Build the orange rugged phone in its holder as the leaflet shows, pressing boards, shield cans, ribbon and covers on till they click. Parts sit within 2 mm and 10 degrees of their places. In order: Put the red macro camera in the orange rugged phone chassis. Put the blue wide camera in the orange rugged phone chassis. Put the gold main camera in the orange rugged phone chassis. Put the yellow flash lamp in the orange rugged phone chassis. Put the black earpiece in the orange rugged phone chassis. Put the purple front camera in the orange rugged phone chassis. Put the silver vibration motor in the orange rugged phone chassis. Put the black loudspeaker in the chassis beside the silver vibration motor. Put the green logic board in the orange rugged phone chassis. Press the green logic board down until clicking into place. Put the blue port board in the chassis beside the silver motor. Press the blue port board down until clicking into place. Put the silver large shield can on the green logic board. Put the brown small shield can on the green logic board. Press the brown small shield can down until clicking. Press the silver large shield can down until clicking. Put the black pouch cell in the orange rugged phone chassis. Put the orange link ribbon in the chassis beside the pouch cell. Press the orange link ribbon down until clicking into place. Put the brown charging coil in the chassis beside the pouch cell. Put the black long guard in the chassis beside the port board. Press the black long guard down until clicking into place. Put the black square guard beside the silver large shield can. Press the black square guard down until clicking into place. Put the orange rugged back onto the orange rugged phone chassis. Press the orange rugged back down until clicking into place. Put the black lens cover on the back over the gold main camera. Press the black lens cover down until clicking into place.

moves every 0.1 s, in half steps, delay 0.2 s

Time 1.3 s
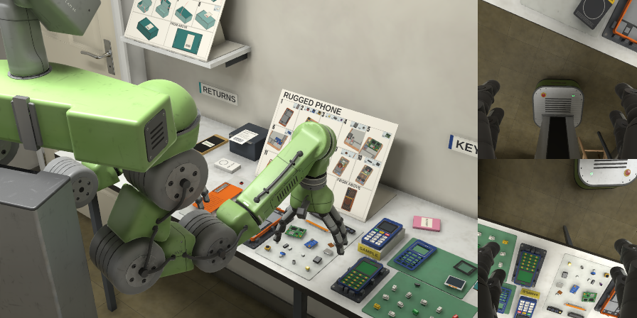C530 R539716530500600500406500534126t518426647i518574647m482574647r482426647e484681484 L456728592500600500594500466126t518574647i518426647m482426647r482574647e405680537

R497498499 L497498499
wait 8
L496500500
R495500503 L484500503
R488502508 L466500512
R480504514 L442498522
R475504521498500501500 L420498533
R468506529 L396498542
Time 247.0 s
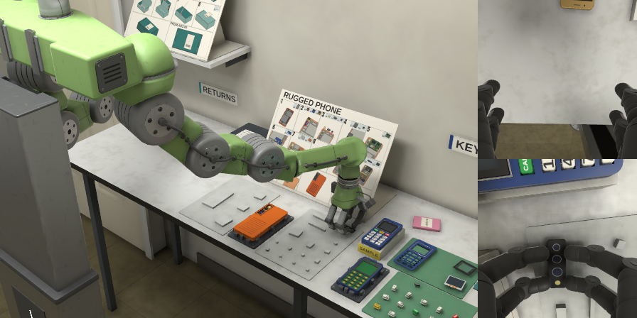C530 R572766607500600499429499430014t519485630i518515631m482515631r482485631e510683565 L424728704500600500576500435126t518574647i518426647m482426647r482574647e396677633

R440476518500542500500
R420490524500558500500
R406498530500568500500
R399500532501574501500
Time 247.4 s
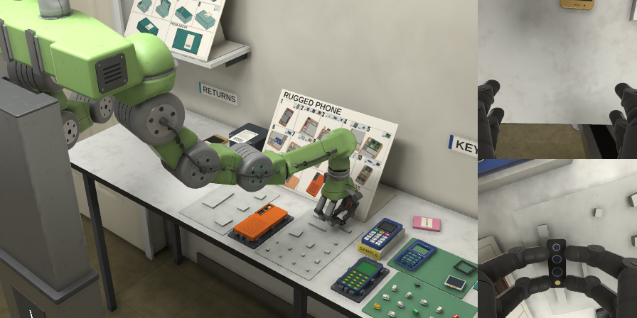C530 R564761609501600499415500447014t519485630i518515631m482515631r482485631e503688564 L424728704500600500576500435126t518574647i518426647m482426647r482574647e396677633

R396500535501576501500
R396500535500576503500
R398500533501576501500
R399500532501576501500
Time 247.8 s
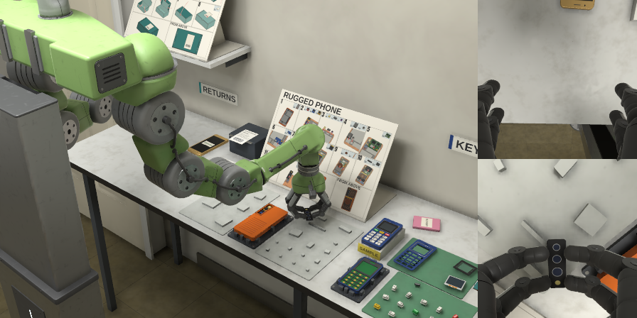C530 R543761617501600499400501497014t519485630i518515631m482515631r482485631e489697562 L423728704500600500576500435126t518574647i518426647m482426647r482574647e396677633

R403500530501572501500
R413498528501566501500
R431498521501550501500
R454496514501534501500
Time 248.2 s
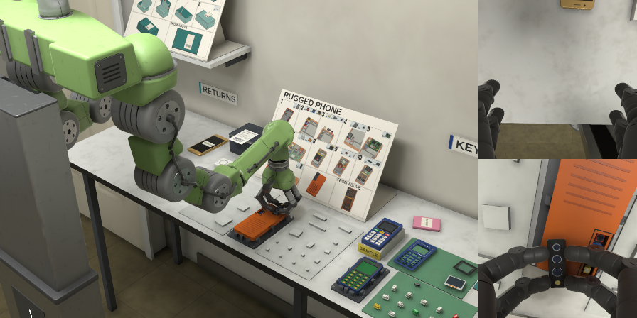C530 R523761623501600500412501548014t519485630i518515631m482515631r482485631e478702561 L423728704500600500576500435126t518574647i518426647m482426647r482574647e396677633

R478496506501518501500
hold
hold
R500498497499500501500
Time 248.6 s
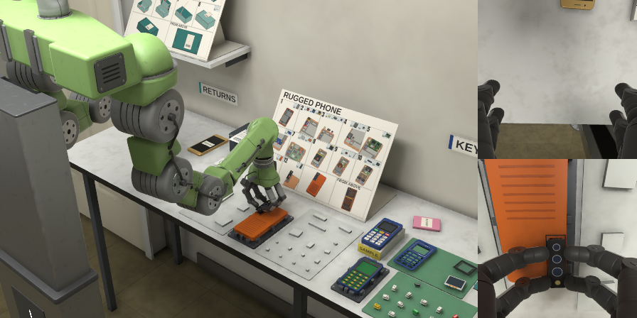C530 R514761627501600500424501565014t519485630i518515631m482515631r482485631e474704560 L423728704500600500576500435126t518574647i518426647m482426647r482574647e396677633

R500498497
hold
hold
hold
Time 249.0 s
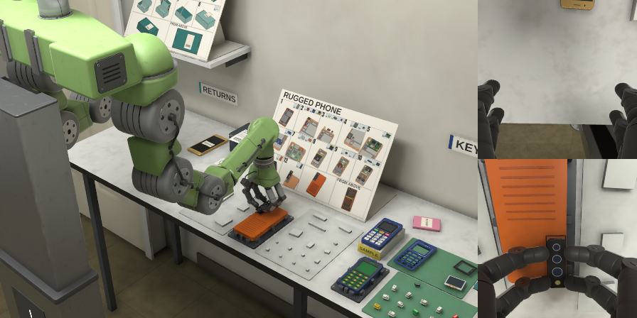C530 R514761626500600499424500565014t519485630i518515631m482515631r482485631e474703561 L423728704500600500576500435126t518574647i518426647m482426647r482574647e396677633

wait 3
R501500499
hold
R501500499
hold
hold
R500504497501502499500
R500508497
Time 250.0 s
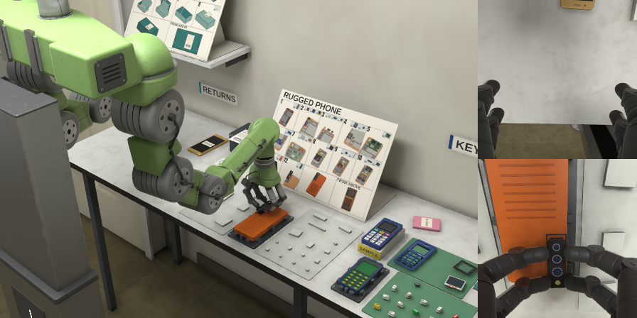C530 R515761627500600499424500565014t519485630i518515631m482515631r482485631e474703561 L423728704500600500576500435126t518574647i518426647m482426647r482574647e396677633

R500510497
R500506497t500503498i500494497m500493496r500508496
Rt500501500i500498499m500498499r500503499
R500500497t500499500i500501500m500501500r500499500
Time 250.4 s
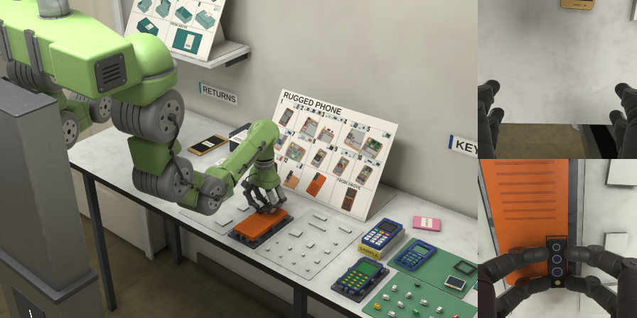C530 R515763626501600500425501566014t519485630i518515631m482515631r482485631e474704560 L423728704500600500576500435126t518574647i518426647m482426647r482574647e396677633

Rt500498500
Ri500502500m500502500r500498500
Ri500502500m500502500r500498500
hold
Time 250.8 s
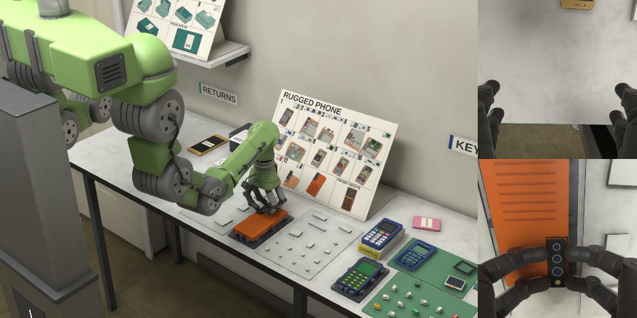C530 R515763626501600500425501566016t519483630i518515631m482516631r482484631e474704560 L423728704500600500576500435126t518574647i518426647m482426647r482574647e396677633

R499492499
R499486499t500503501i500498500m500497500r500503500
R500482497t500503499i500496498m500496498r500504498
R500484497t500502500i500498500m500498500r500502499
R500488497t500501499i500497499m500497499r500503499
